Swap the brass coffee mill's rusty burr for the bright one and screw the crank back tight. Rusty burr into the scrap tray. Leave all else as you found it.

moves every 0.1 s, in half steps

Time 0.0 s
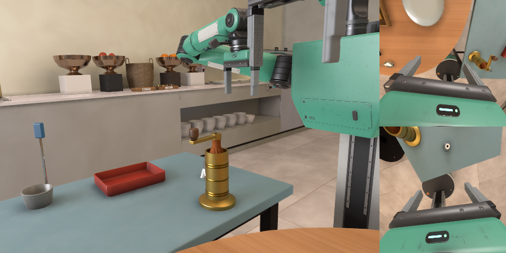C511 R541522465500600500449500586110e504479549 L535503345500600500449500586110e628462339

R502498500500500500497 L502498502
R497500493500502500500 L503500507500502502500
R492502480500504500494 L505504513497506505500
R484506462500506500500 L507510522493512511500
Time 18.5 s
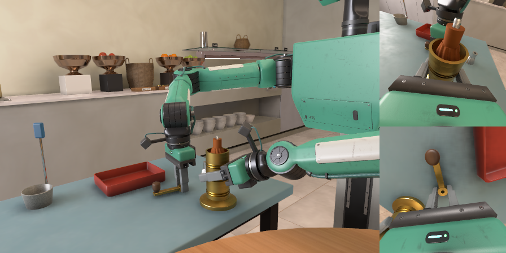C511 R494586435504600502457500590024e499512525 L512570420427534560563500577059e622525332

R500510500
hold
R500500500500500500500
hold
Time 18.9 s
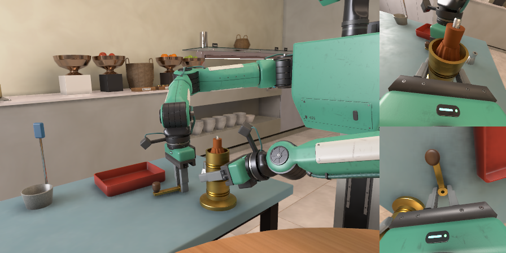C511 R494586435505600502457500590024e499513525 L512570420427534560563500577059e623525332

hold
hold
R500498500
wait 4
R502498502500500500516
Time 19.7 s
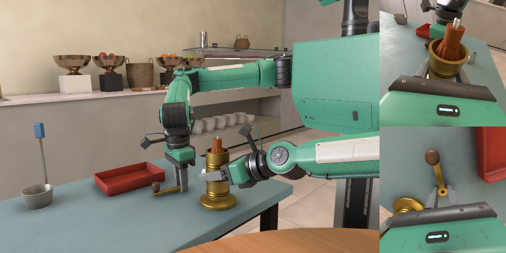C511 R494586435505600502457500590024e499512525 L512570420427534560563500577059e623525332

hold
hold
R500500500
R500494500
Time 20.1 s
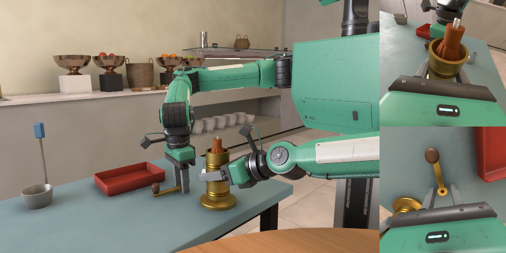C511 R494586435505600502457500590040e499512525 L513570420427534560563500577059e623525332

R502486500
R502464498
R505438497
R510414494
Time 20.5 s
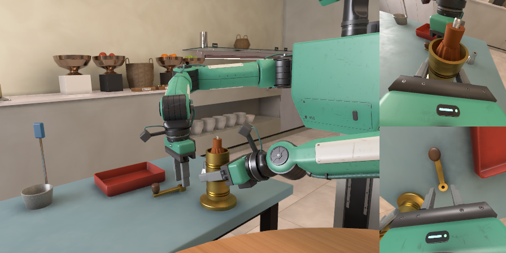C511 R494579435505600502457500590040e499509525 L512570420427534560563500577059e623525332

R517402487500500502500
R523398481
R526398477500500502500
R528398478
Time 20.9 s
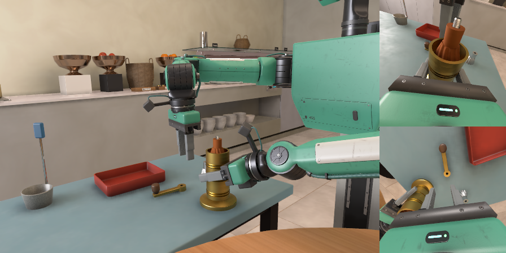C511 R498558431503600502457500590040e499500523 L512570420427534560563500577059e623525332

R530398478498500502500e507444477
R532402475e509448469
R538410468499500504500e511456461
R551440456e511470449
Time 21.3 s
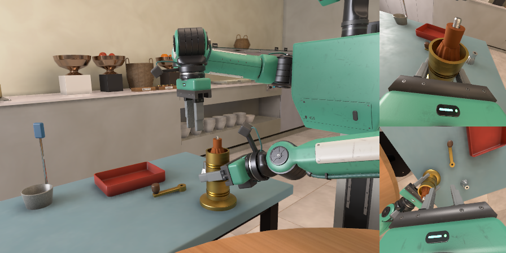C511 R505538425502600501457500590040e501489518 L512570420427534560563500577059e623525332

R566482445500500502500e512486437
R561524450498500502500e508506444
R540556468e504522466 L500512500
R520562486e498532481 L500516502
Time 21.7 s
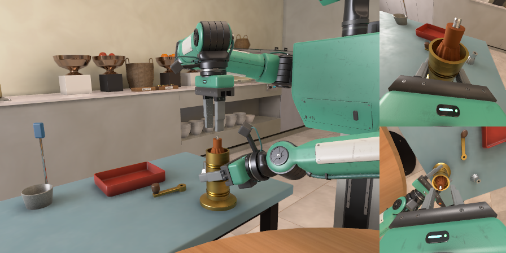C511 R517540416500600500457500590040e502488507 L512570420427534560563500577059e622525332

R509550498e497526493 L500518502
R502528500e499514496 L500522502
R500514502e499514496 L500524500
Re499508496
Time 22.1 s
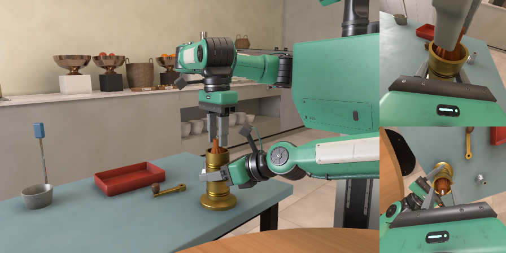C511 R518548415500600500457500590040e502492506 L512570420427533560563500577059e623525332

R498500502 L500526500
hold
hold
R498500502500500500460
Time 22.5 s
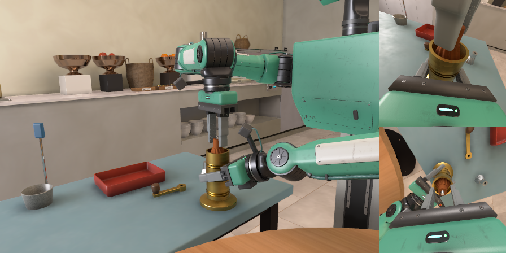C511 R518548415500600500457500590040e502492506 L512570420427533560564500577059e622525332

hold
hold
R500498502
hold
hold
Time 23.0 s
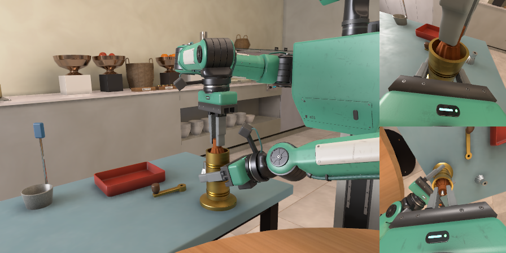C511 R518548415500600500457500590020e502492507 L512570420427533560564500577059e623525332

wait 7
R498498502
hold
hold
R498480502
R498462500
R498444500 L500522500
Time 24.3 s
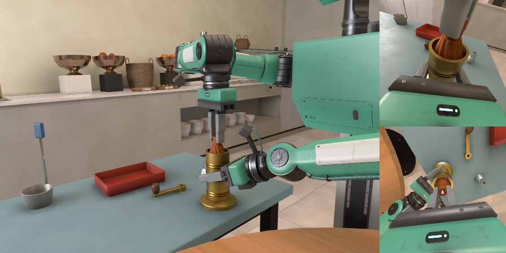C511 R518545415501600500457500590020e502491506 L512570420427533560564500577059e623525332

R498436502
R498432502
R498426502
R488422506
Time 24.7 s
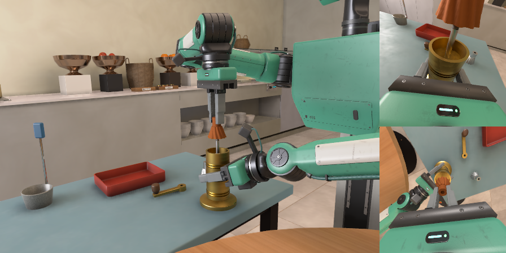C511 R518532415501600500457500590020e503485506 L512570420427533560564500577059e623525332

R474428515
R445460533
R415492548e491504549
R405520558e487518557
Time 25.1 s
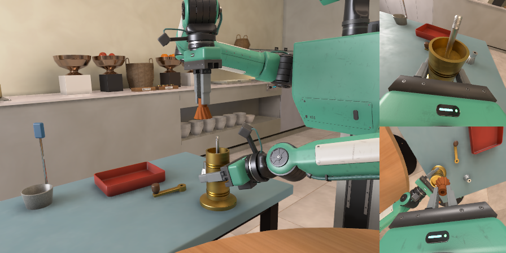C511 R507523421500600500457500590020e503482513 L512570420427533560564500577059e622525332

R407538557e488526555
R414554552e488534544 L500518500
R418564547e489540539 L500516500
R420568545e491540533 L500512500
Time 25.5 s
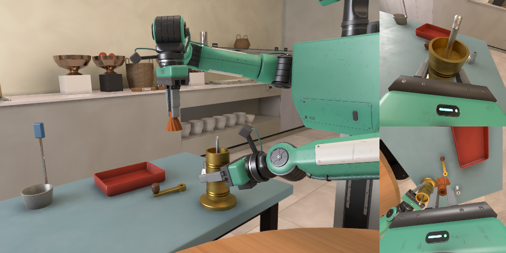C511 R488534432501600500457500590020e500488523 L512570420427533560564500577059e623525332

R421568548e493536531 L500508500
R423568548e494538527 L500504500
R423566548e495534521 L500502500
R422566546
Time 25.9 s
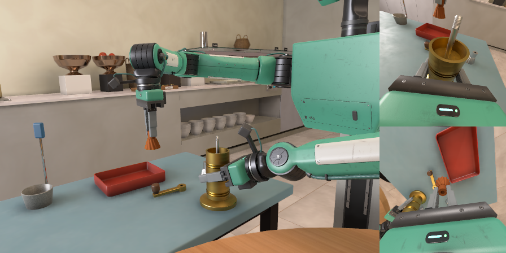C511 R471548442501600500457501590020e499496530 L512570420427534560563500577059e623525332

R424566546
R429560543
R438554539
R455540529
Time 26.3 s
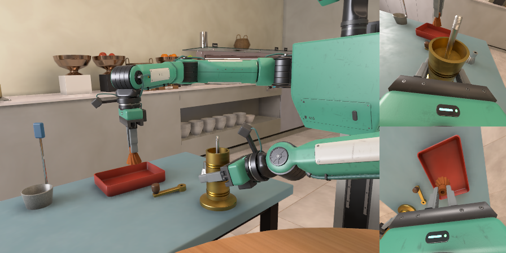C511 R456562450501600500457501590020e499503533 L512570420427534560563500577059e623525332

R471526518
R488510509
R497502503
hold
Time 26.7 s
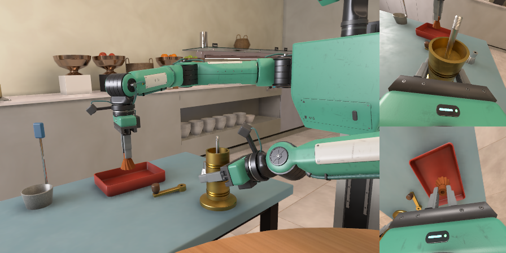C511 R451566453500600500457501590020e499505533 L512570420427534560563500577059e623525332

hold
R502508500
R502520500
R502534500
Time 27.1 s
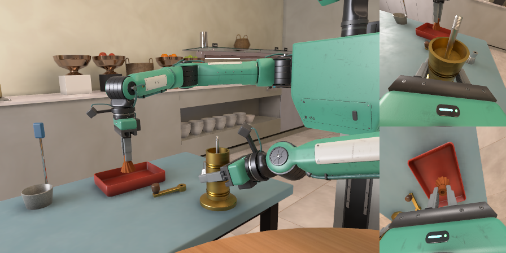C511 R451569453500600500457500590020e499506533 L512570420427534560563500577059e623525332

R502540500
R502536500
R502524500
R502516500
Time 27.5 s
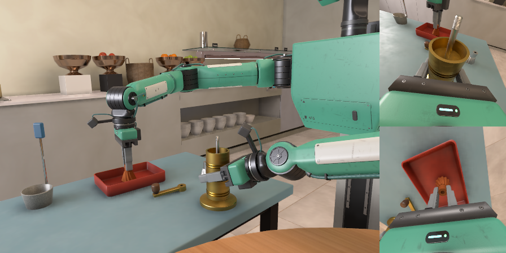C511 R451576453500600500457500590020e499509533 L512570420427534560563500577059e623525332

R502512500
R502506500
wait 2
R502494500
hold
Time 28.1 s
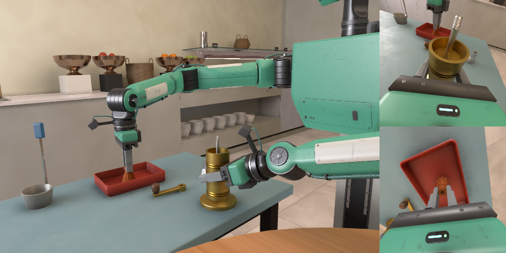C511 R451577453500600500457500590020e499510533 L512570420427534560563500577059e623525332

hold
hold
R502492500
hold
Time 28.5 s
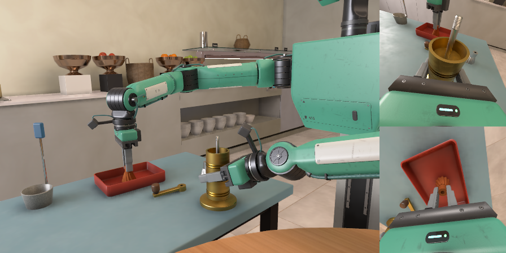C511 R451576453500600500457500590020e499510533 L512570420427534560563500577059e623525332

hold
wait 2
R502504500500500500520
hold
hold
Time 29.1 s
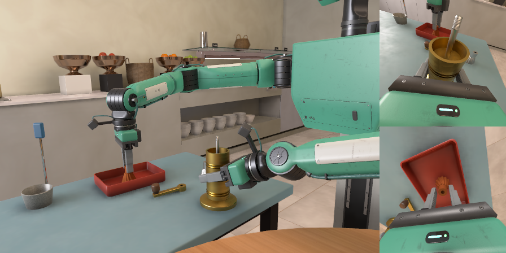C511 R451577453501600500457500590040e499510533 L512570420427534560563500577059e623525332

hold
R502492500
R502482502
R510460502500500500503
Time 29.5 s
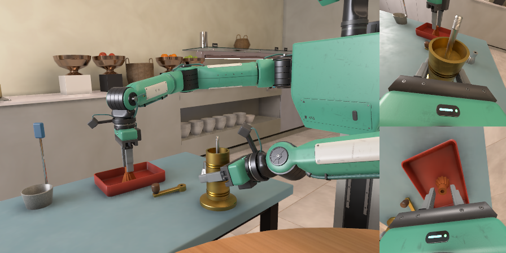C511 R451575453500600500457500590040e499509533 L512570420427534560563500577059e623525332

R526436504
R550424505500500500509
R573426510
R593448513
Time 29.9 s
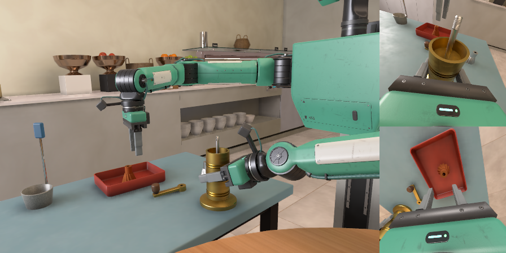C511 R461561454500600500457500590049e499503539 L512570420427534560563500577059e623525332

R606476514
R611504515
R613522515e506502530
R614530513
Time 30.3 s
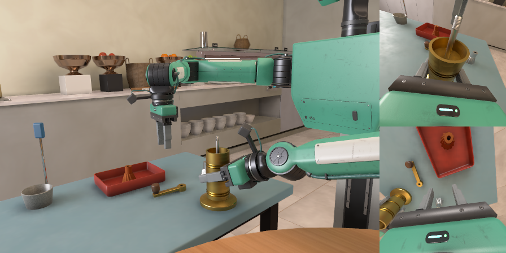C511 R483560457500600500457500590049e501502548 L512570420427534560563500577059e623525332

R612532513
R606532514
R597530514
R580522510
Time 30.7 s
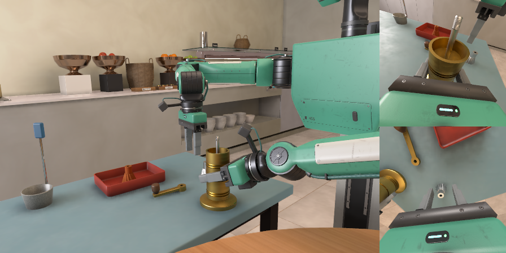C511 R505567460500600500457500590049e501504552 L512570420427534560563500577059e623525332

R558516507
R534510504
R516504502
hold
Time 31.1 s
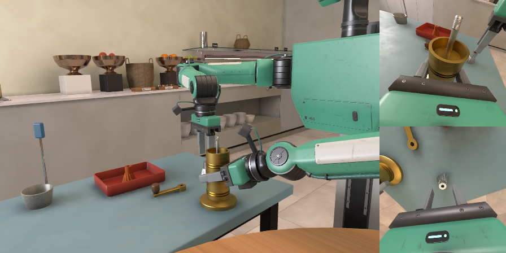C511 R513569461500600500457500590049e501506552 L512570420427534560563500577059e623525332

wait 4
R502498500
hold
hold
R502508500
R502520500500500500494
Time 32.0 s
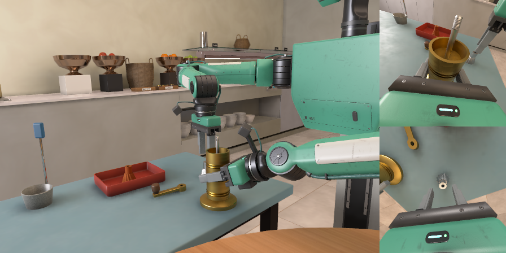C511 R513570461500600500457500590049e501506552 L512570420427534560563500577059e623525332

R502530500
R502534500
R502530500
R502522500
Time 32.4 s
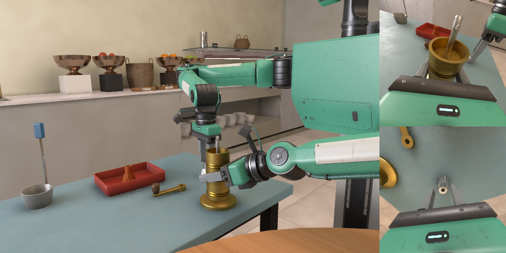C511 R513576460500600500457500590043e501509552 L512570420427534560563500577059e623525332

R502512500
R502504500500500502497
hold
hold
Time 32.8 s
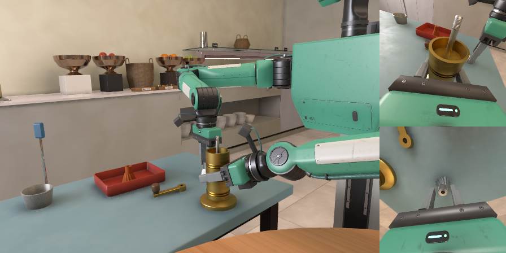C511 R514578460500600500457500590040e501510551 L512570420427534560563500577059e623525332

hold
R500498500500500500460
hold
hold
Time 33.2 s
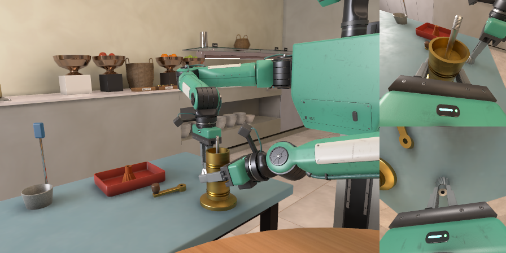C511 R513578460500600500457500590020e501510551 L512570420427534560563500577059e623525332

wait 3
R502490500e499490494
R502474498
R502450490
R503430476
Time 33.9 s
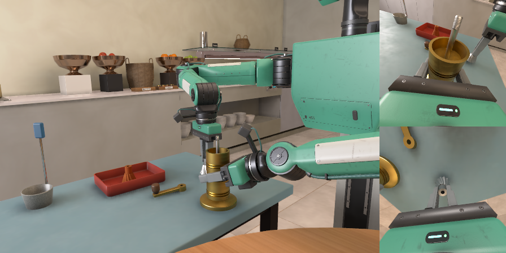C511 R514573460500600500457500590020e501507551 L512570420427534560563500577059e623525332

R503416458
R507412442
R509410432
R508410428e496450427
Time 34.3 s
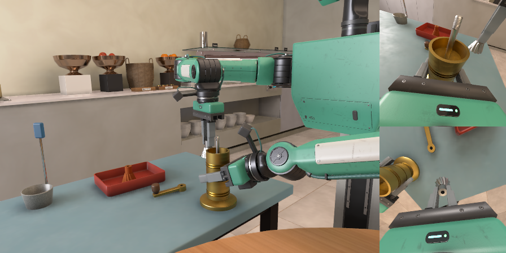C511 R515555449500600500457500590020e499499540 L512570420427534560563500577059e623525332

R508410430
R508410430
R508412428
R509416426
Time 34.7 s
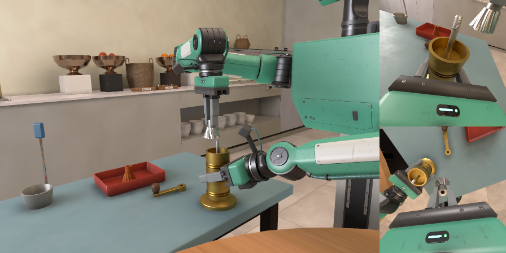C511 R516537433500600500457500590020e500489524 L512570420427534560563500577059e623525332

R507434424
R508462420
R507492432
R506512456
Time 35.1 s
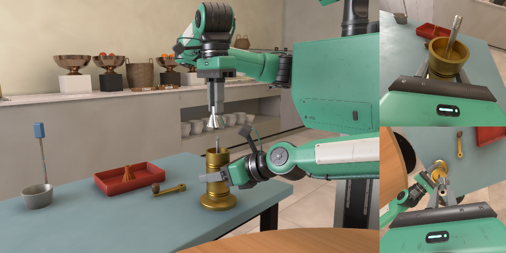C511 R518528417500600500457500590020e503484508 L512570420427534560563500577059e623525332

R502516482
R500510498
hold
R502498502
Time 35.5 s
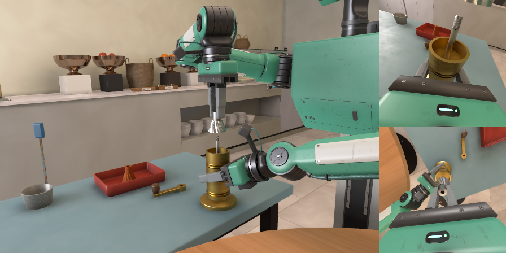C511 R518531415500600500457500590020e503486506 L512570420427534560563500577059e623525332

hold
R502500502
R503506503
R503512503
R502512502
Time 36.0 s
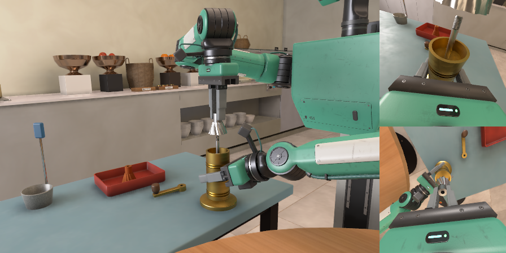C511 R518532415500600500457500590020e503487506 L512570420427534560563500577059e623525332

R502512502
R502512502
R502510502
hold
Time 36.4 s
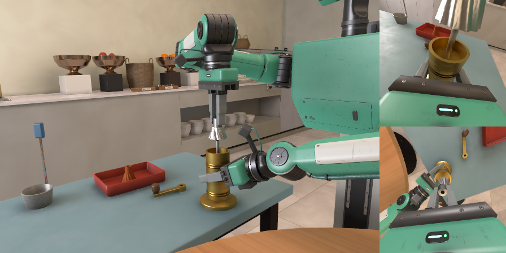C511 R518535415500600500457500590020e503488506 L512570420427534560563500577059e623525332

hold
hold
hold
R502512502e500500498
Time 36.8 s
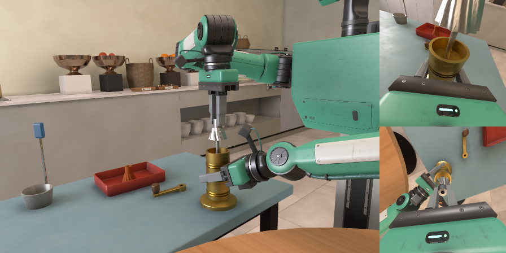C511 R518535415500600500457500590020e503488506 L512570420427534560563500577059e623525332

R502528502
R502542502
R502560502
R500570502
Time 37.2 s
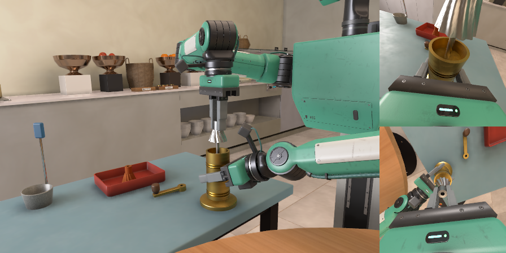C511 R518538415498600499457500590020e503489506 L513570420427534560563500577059e622524332

R500572502
R500580502
R497502497500500500500 L496502499
hold
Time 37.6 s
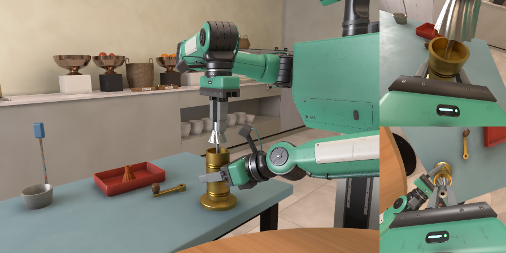C511 R518538414498600500457499590020e503489506 L512570420427534560563500577059e622524332

hold
hold
hold
R502494502
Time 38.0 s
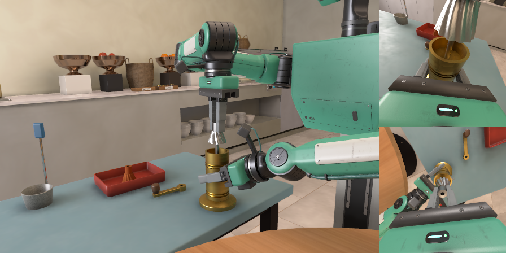C511 R518539414498600499457500590020e503489506 L512570419427534560563500577059e622525332

R500500502500500498500
R500506502501500496500
R500510502
R502510502
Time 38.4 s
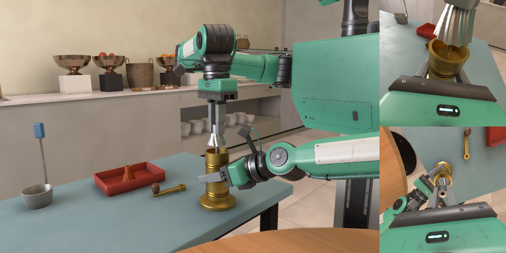C511 R518541414500600500457500590020e502490506 L512570420427534560563500577059e622525332

R502510502
R502510502
R502508502
R502508502
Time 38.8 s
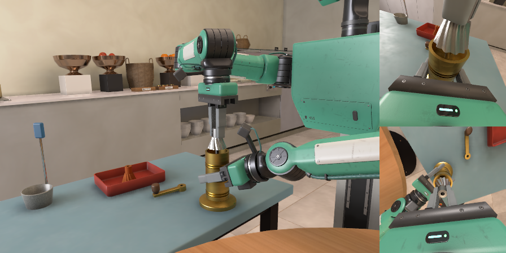C511 R518543414500600500457500590020e502491506 L512570420427534559563500577059e622525332

R500508502
R500510502
R500508502
R502508502
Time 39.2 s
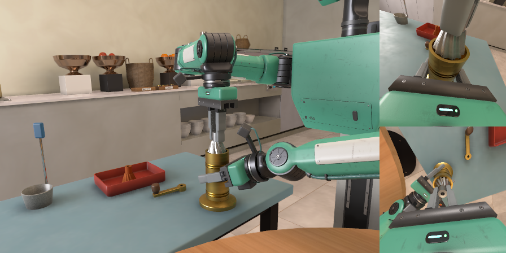C511 R518545414500600500457500590020e502493506 L512570420427534560563500577059e622525332

R502508502
R502510502
R502510502
R502508502
